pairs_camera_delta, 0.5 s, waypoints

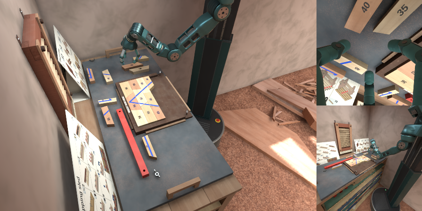R -195 -288 1304, -20 70 69, 47 69 -56, 70, tips 0 -43 153, 37 21 152, -37 22 153. Base. Camera 872, 1 -69 -72

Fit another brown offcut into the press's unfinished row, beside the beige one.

position x=+1 y=+1 z=-1 rotation rx=+0.1 ry=+0.0 rz=+0.0 grip=+1 thumb thumb_x=+0 thumb_y=+0 thumb_z=+0 index index_x=+0 index_y=+0 index_z=+0 middle middle_x=+0 middle_y=+0 middle_z=+0 | base forward=-15 left=+1 turn_left=-9.8
